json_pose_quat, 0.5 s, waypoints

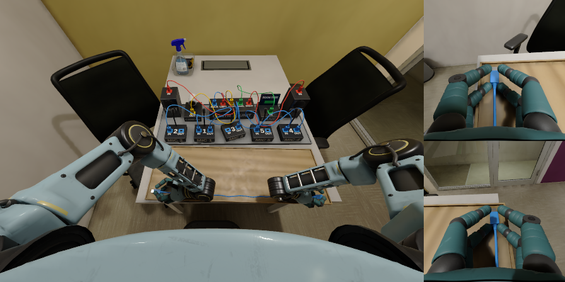R 265 -445 36, -4 -91 -42, -100 4 0, 9, tips 19 -12 131, 19 13 131, -19 12 131, -19 -13 131. L 286 220 36, 8 90 -42, 100 -9 0, 8, tips 19 13 131, 19 -12 131, -19 -12 132, -19 13 131. Base. Head 0 57. Camera 123 -2 688, 54 0 -84, 0 -100 0
{"right": {"position": [0.265, -0.445, 0.036], "rotation": [0.386, 0.583, -0.610, 0.373], "gripper": 0.009, "thumb": [0.019, -0.012, 0.131], "index": [0.019, 0.013, 0.131], "middle": [-0.019, 0.012, 0.131], "ring": [-0.019, -0.013, 0.131]}, "left": {"position": [0.286, 0.220, 0.036], "rotation": [0.363, -0.623, -0.569, -0.395], "gripper": 0.008, "thumb": [0.019, 0.013, 0.131], "index": [0.019, -0.012, 0.131], "middle": [-0.019, -0.012, 0.132], "ring": [-0.019, 0.013, 0.131]}, "base": [0.000, 0.000, 0.000], "head": [-0.002, 1.000]}

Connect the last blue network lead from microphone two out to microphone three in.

{"right": {"position": [0.265, -0.446, 0.036], "gripper": 0.000, "thumb": [0.019, -0.006, 0.129], "index": [0.019, 0.004, 0.127], "middle": [-0.019, 0.003, 0.127], "ring": [-0.019, -0.003, 0.128]}, "left": {"position": [0.286, 0.220, 0.035], "gripper": 0.000, "thumb": [0.019, 0.007, 0.129], "index": [0.019, -0.003, 0.127], "middle": [-0.019, -0.002, 0.127], "ring": [-0.019, 0.003, 0.127]}}
